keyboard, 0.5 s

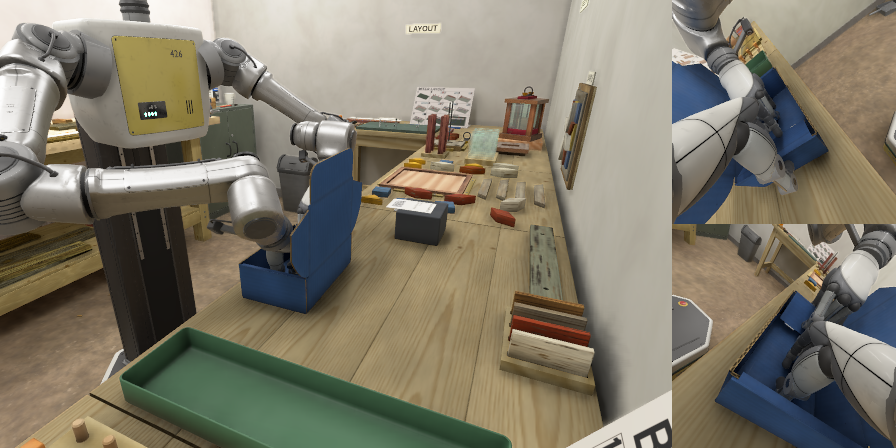R -91 401 673, 2 100 5, 37 -5 93, 7, tips 17 34 122, 18 67 123, 7 47 80, -11 44 72. L -46 361 794, 3 100 6, 37 -7 93, 26, tips 15 -23 122, 16 -84 124, 7 -47 81, -11 -44 71. Base. Camera 407, 0 37 93, 100 0 0

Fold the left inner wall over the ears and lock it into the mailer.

R> z3 thumb 0 1 0 index 0 2 0 L> d3 f4 w6 i10 l4 x21 thumb -1 -4 -1 index 1 9 -2 middle 0 0 -4 ring 0 0 -3
